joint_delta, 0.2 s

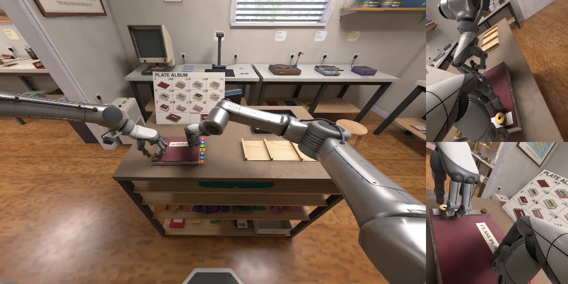R joints 72 31 -64 86 -118 51 -146, 634 109 43, 0 19 -98, 76 63 12, 0, tips 22 48 87, 18 54 135, 7 47 80, -11 44 72. L joints 99 77 -112 116 124 -29 -39, 573 262 53, 0 1 -100, -31 95 2, 34, tips 15 -26 134, 26 -76 135, 7 -76 135, -11 -43 71. Torso joints 691. Base. Head 0 42. Camera 137 2 516, 74 0 -67, 0 -100 0

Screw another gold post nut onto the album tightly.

R497497496494500499497500t500500501i498508501m499500499r500500500 L601488333560324646772499t500501500i500500500m500500500r500500500 B500500500 E501500
